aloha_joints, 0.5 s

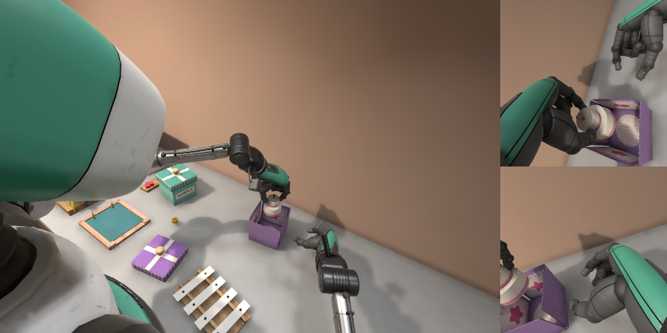R joints 12 30 -20 108 29 -38 72, 557 -113 89, 33 77 -55, 92 -40 -1, 26, tips 15 19 124, 15 75 125, 6 44 74, -10 40 66, -21 39 60. L joints 71 28 -67 93 51 -64 11, 575 7 155, 15 9 -98, -70 72 -5, 18, tips 14 -25 124, 15 -70 125, 6 -45 63, -10 -42 56, -22 -42 51. Torso joints 274. Base. Camera 53 -205 628, 73 42 -54, 53 -85 6
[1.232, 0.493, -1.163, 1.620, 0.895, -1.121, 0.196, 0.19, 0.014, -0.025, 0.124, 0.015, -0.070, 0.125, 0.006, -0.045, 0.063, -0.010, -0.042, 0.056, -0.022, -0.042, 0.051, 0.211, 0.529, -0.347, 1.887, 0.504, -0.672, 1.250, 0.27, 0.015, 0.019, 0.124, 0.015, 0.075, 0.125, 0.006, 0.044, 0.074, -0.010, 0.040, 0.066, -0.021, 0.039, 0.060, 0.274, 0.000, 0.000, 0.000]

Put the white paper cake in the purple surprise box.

[1.158, 0.458, -1.233, 1.588, 0.690, -1.106, 0.437, 0.03, 0.016, -0.034, 0.122, 0.016, -0.061, 0.123, 0.006, -0.044, 0.063, -0.011, -0.042, 0.057, -0.021, -0.041, 0.051, 0.211, 0.530, -0.347, 1.889, 0.504, -0.673, 1.251, 0.27, 0.015, 0.018, 0.124, 0.015, 0.075, 0.125, 0.006, 0.044, 0.073, -0.010, 0.040, 0.066, -0.021, 0.039, 0.059, 0.273, 0.000, 0.000, 0.000]
